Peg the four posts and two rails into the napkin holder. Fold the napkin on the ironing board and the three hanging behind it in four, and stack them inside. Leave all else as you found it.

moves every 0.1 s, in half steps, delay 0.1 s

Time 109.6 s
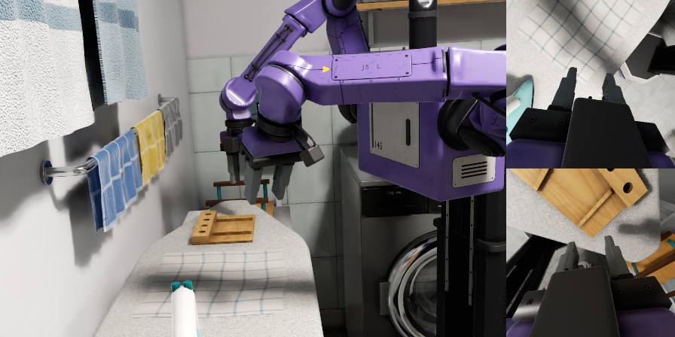C514 R488596605500600501419499559042e550487618 L500574490482592536591501541042e593525459

R525512386496466499500e473506503 L498558489476526496500
R525512386496468499500e472510496 L496558488476526496500
R527512385497468501500e467514493 L496558488476526496500
R525512384497468501500e462518487 L496558488476528496500
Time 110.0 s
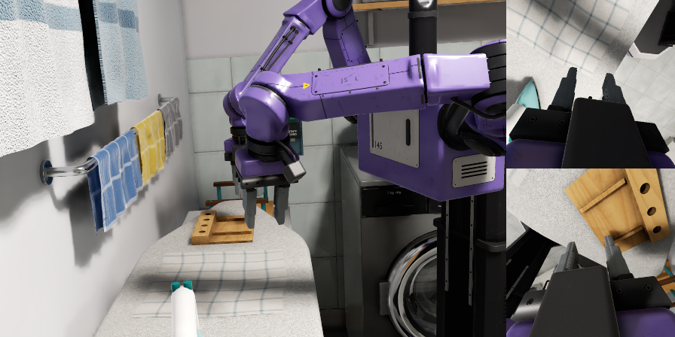C514 R492598584500600500408500539042e546488617 L500584488492597525597502524042e587525461

R527512385498468499500e460522480 L496556488475528498500
R527512386498468499500e458528475 L496556488475526498500
R527512386498468499500e463534466 L496556488475526498500
R524512394498468499500e462536468 L496552488478524497500
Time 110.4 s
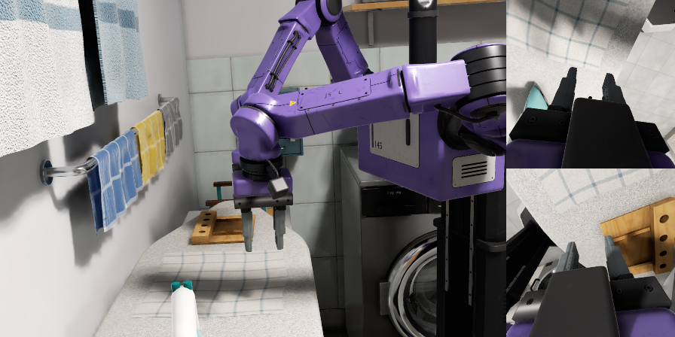C514 R497600563500600500402500520042e539493613 L499594486497599511600502507042e581527463

R517510427498478499500e471526479 L496536492484518497500
R507506467e486512493 L498518495
Re497502501
hold
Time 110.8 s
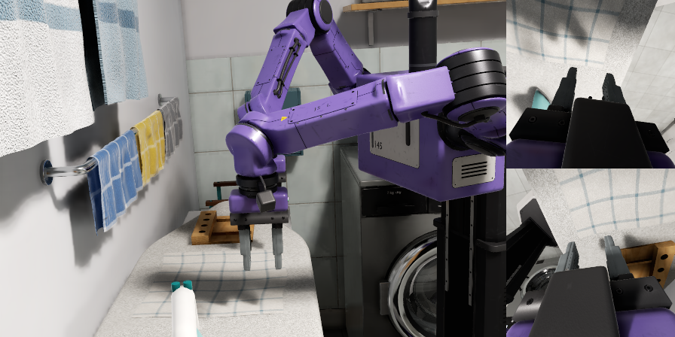C514 R501601548500600500400500505042e534498608 L498601484500600500600500495042e577528464

hold
hold
hold
L500504500
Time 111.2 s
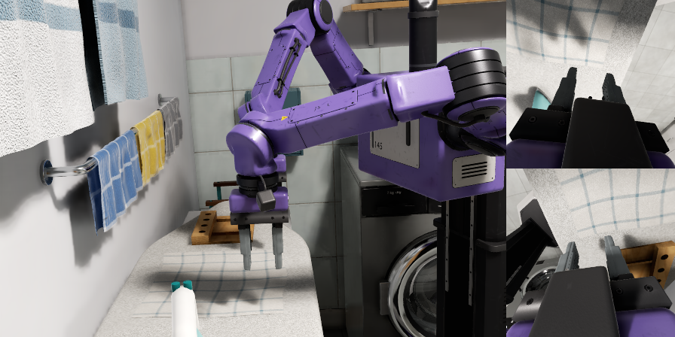C514 R501601548500600499400500505042e534498608 L498601484500600500600500495042e578528464

hold
hold
R500532500 L500534500
R501564503502500501500 L501566498
R501588503e476532471 L501590498
